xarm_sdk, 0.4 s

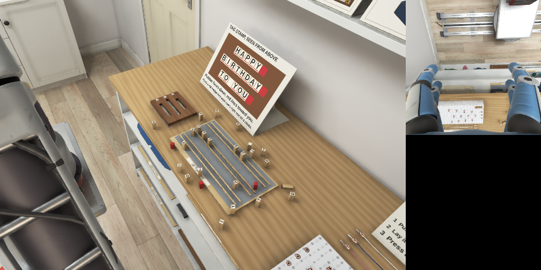R 260 -472 241, 0 0 -100, 0 100 0, 126, tips 18 -74 147, 18 74 147, -18 74 147, -18 -74 147. Base. Camera 295 -555 834, 38 59 -72, 85 -53 1
arm.set_servo_cartesian([259.6, -472.1, 241.3, -180.0, -0.2, 179.9])
arm.set_gripper_position(850)
arm.move_thumb(18.4, -73.8, 146.7)
arm.move_index(18.4, 73.6, 146.7)
arm.move_middle(-18.4, 73.6, 146.7)
arm.move_ring(-18.4, -73.6, 146.7)
base.move(0.0, 0.0, 0.0)

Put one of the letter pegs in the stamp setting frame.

arm.set_servo_cartesian([297.1, -450.9, 227.9, -179.8, -1.8, 185.7])
arm.set_gripper_position(746)
arm.move_thumb(18.4, -62.0, 146.8)
arm.move_index(18.4, 61.8, 146.9)
arm.move_middle(-18.4, 61.8, 146.9)
arm.move_ring(-18.4, -61.8, 146.9)
base.move(0.1, -0.5, 0.0)
